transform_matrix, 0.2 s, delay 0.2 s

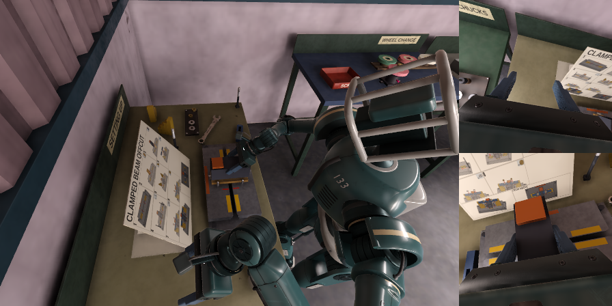R 447 -148 134, 69 18 -70, 24 -97 -1, 65. L 491 341 363, 56 14 -81, 24 -97 0, 74. Base. Camera 413 458 896, 3 -66 -75, -99 -11 5
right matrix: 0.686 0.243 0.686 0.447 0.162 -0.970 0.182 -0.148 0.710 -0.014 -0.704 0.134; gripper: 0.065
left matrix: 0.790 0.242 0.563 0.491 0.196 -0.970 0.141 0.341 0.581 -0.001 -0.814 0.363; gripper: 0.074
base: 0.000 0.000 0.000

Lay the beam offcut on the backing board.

right matrix: 0.683 0.244 0.689 0.446 0.168 -0.970 0.177 -0.148 0.711 -0.005 -0.703 0.127; gripper: 0.055
left matrix: 0.790 0.242 0.564 0.490 0.197 -0.970 0.141 0.342 0.581 0.000 -0.814 0.363
